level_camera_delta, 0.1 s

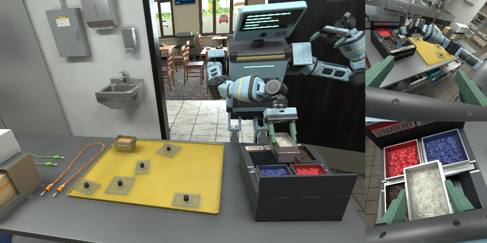R 350 451 693, -3 75 -66, -100 0 5, 65. L 701 172 1144, -79 30 -53, -59 -19 78, 110. Base. Camera 653, -3 44 90, 100 7 0

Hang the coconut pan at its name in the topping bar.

R499502499499500500490 L499500501500500500500 B500500500
